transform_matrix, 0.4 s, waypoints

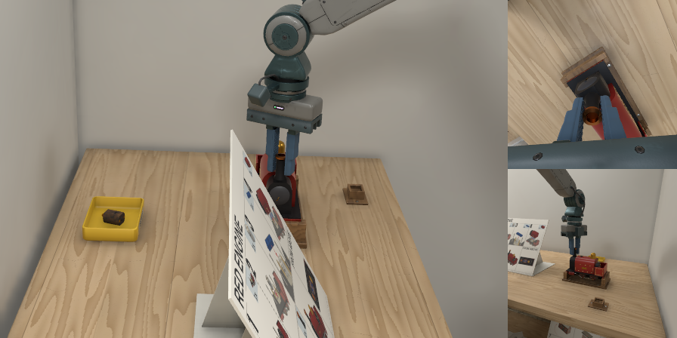R 473 -414 952, 0 0 -100, 70 -72 0, 20. Camera 975 747 1499, -33 -85 -40, -94 34 5
matrix: 0.718 0.696 -0.001 0.473 0.696 -0.718 -0.001 -0.414 -0.002 0.000 -1.000 0.952; gripper: 0.020

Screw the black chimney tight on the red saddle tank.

matrix: 0.905 0.426 -0.001 0.473 0.426 -0.905 -0.001 -0.413 -0.002 0.000 -1.000 0.952; gripper: 0.010
